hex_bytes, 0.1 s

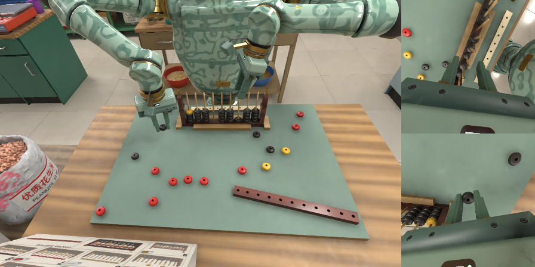R -159 478 493, -1 100 0, -96 -1 -28, 22. L 91 402 552, -26 97 -2, -9 0 100, 36. Base. Camera 563, -6 73 69, 100 8 0

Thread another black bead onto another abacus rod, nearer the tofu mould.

7E08346FC8038167C9FFF7BC74A77C8167E67ACAC6800800800
